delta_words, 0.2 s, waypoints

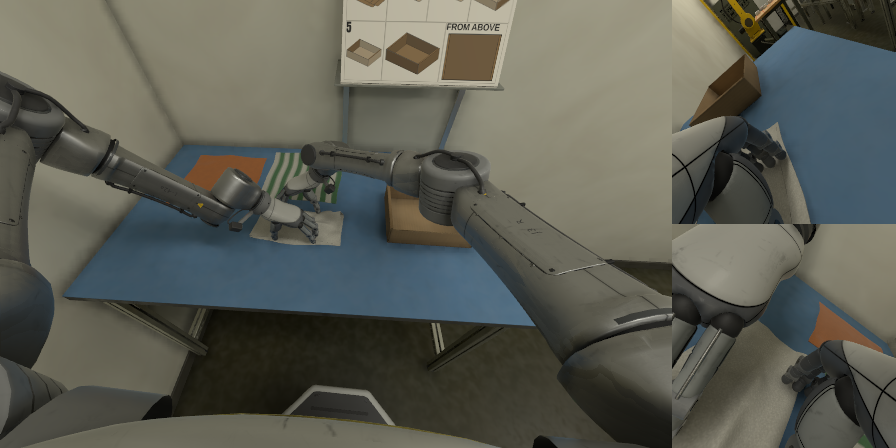R -117 598 557, -2 100 -3, -100 -2 8, 99, tips 9 -7 133, 25 109 136, 6 109 135, -12 109 132. L -126 599 444, 3 100 7, -100 3 -1, 99, tips 9 7 134, 25 -109 135, 6 -109 135, -12 -109 132. Base. Head 5 50. Camera 1414, 0 77 64, 100 0 0

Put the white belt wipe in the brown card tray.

R down 1 tipaway 0 close 3t500503500i500499500m500499500r500500500 L down 2 tipaway 0 close 2t500499500i500503500m500502500r500501500 B500500500
